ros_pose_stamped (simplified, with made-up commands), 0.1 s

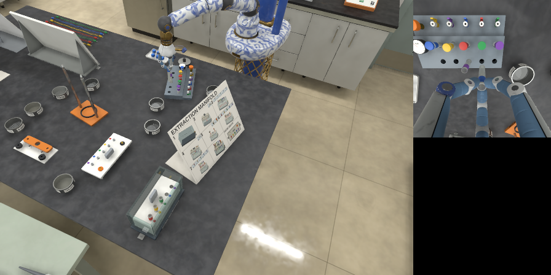R 657 -143 973, 1 0 -100, 100 5 1, 10, tips 0 -13 146, 10 7 146, -11 7 146. Base. Camera 1567 745 1924, -52 -35 -78, -59 81 4
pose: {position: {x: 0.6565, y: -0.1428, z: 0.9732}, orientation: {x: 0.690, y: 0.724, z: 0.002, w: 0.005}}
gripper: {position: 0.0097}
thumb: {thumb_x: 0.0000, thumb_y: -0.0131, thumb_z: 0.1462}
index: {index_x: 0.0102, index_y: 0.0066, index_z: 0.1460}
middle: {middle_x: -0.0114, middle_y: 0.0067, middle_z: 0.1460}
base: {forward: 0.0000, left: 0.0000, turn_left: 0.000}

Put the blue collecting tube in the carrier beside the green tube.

pose: {position: {x: 0.6548, y: -0.1415, z: 1.0253}, orientation: {x: 0.692, y: 0.722, z: 0.002, w: 0.004}}
gripper: {position: 0.0000}
thumb: {thumb_x: 0.0000, thumb_y: -0.0001, thumb_z: 0.1398}
index: {index_x: -0.0040, index_y: -0.0032, index_z: 0.1370}
middle: {middle_x: 0.0035, middle_y: -0.0023, middle_z: 0.1369}
base: {forward: 0.0001, left: -0.0001, turn_left: 0.000}
